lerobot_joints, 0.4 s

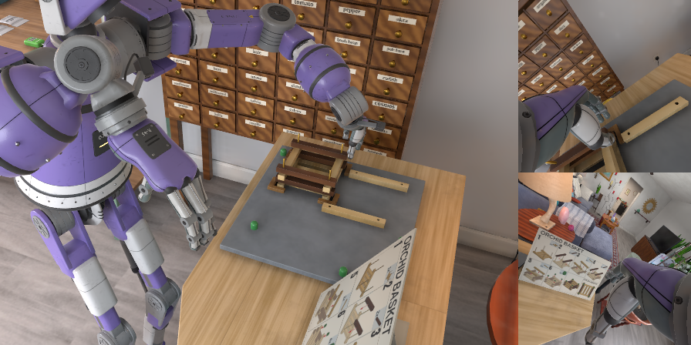R joints 111 51 -60 103 -106 100 -134, 491 -219 434, 0 0 -100, 100 0 0, 96, tips 15 -12 123, 21 106 124, 4 106 125, -13 107 122. L joints 93 65 -98 85 57 -96 129, 432 496 100, -2 1 -100, 25 -97 -1, 29, tips 15 -25 125, 24 -69 125, 7 -69 125, -10 -41 64. Torso joints 515. Base. Camera 882 -581 927, -45 64 -63, 81 59 3
{"right_j1.pos": 110.9, "right_j2.pos": 50.9, "right_j3.pos": -59.6, "right_j4.pos": 102.9, "right_j5.pos": -106.3, "right_j6.pos": 100.2, "right_j7.pos": -134.3, "right_grip.pos": 100, "right_thumb_x.pos": 14.9, "right_thumb_y.pos": -12.0, "right_thumb_z.pos": 123.1, "right_index_x.pos": 21.1, "right_index_y.pos": 105.6, "right_index_z.pos": 124.2, "right_middle_x.pos": 3.9, "right_middle_y.pos": 106.3, "right_middle_z.pos": 125.3, "right_ring_x.pos": -12.6, "right_ring_y.pos": 106.7, "right_ring_z.pos": 121.6, "left_j1.pos": 92.6, "left_j2.pos": 64.7, "left_j3.pos": -98.2, "left_j4.pos": 85.1, "left_j5.pos": 57.4, "left_j6.pos": -95.8, "left_j7.pos": 128.5, "left_grip.pos": 30, "left_thumb_x.pos": 14.7, "left_thumb_y.pos": -25.1, "left_thumb_z.pos": 124.5, "left_index_x.pos": 23.5, "left_index_y.pos": -68.5, "left_index_z.pos": 125.3, "left_middle_x.pos": 6.9, "left_middle_y.pos": -68.9, "left_middle_z.pos": 125.1, "left_ring_x.pos": -9.8, "left_ring_y.pos": -40.5, "left_ring_z.pos": 64.2, "t1.pos": 514.9, "forward.pos": 0.0, "left.pos": 0.0, "turn_left.pos": 0.0}

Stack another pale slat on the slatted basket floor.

{"right_j1.pos": 110.9, "right_j2.pos": 50.9, "right_j3.pos": -59.5, "right_j4.pos": 103.0, "right_j5.pos": -106.2, "right_j6.pos": 100.3, "right_j7.pos": -134.2, "right_grip.pos": 100, "right_thumb_x.pos": 14.9, "right_thumb_y.pos": -12.0, "right_thumb_z.pos": 123.1, "right_index_x.pos": 21.1, "right_index_y.pos": 105.6, "right_index_z.pos": 124.2, "right_middle_x.pos": 3.9, "right_middle_y.pos": 106.3, "right_middle_z.pos": 125.3, "right_ring_x.pos": -12.6, "right_ring_y.pos": 106.7, "right_ring_z.pos": 121.6, "left_j1.pos": 88.8, "left_j2.pos": 46.2, "left_j3.pos": -95.6, "left_j4.pos": 50.2, "left_j5.pos": 57.6, "left_j6.pos": -86.0, "left_j7.pos": 116.0, "left_grip.pos": 30, "left_thumb_x.pos": 14.9, "left_thumb_y.pos": -24.9, "left_thumb_z.pos": 124.6, "left_index_x.pos": 23.5, "left_index_y.pos": -68.2, "left_index_z.pos": 125.2, "left_middle_x.pos": 5.9, "left_middle_y.pos": -68.9, "left_middle_z.pos": 125.1, "left_ring_x.pos": -9.8, "left_ring_y.pos": -40.5, "left_ring_z.pos": 66.2, "t1.pos": 514.9, "forward.pos": -0.1, "left.pos": 0.1, "turn_left.pos": 0.0}
